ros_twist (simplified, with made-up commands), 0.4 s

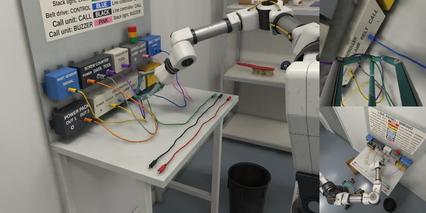R 761 -219 65, 71 7 -70, -70 -7 -71, 13, tips 0 -24 199, 7 1 196, -7 1 197. Base. Camera -56 759 584, 54 -73 -41, -81 -58 -4

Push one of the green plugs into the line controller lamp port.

twist: {linear: {x: 0.003, y: 0.000, z: 0.000}, angular: {x: 0.01, y: 0.00, z: 0.00}}
gripper: {position: 0.011}
thumb: {thumb_x: 0.000, thumb_y: 0.000, thumb_z: 0.000}
index: {index_x: 0.000, index_y: 0.000, index_z: 0.000}
middle: {middle_x: 0.000, middle_y: 0.000, middle_z: 0.000}
cmd_vel: {linear: {x: 0.000, y: 0.000}, angular: {z: 0.000}}
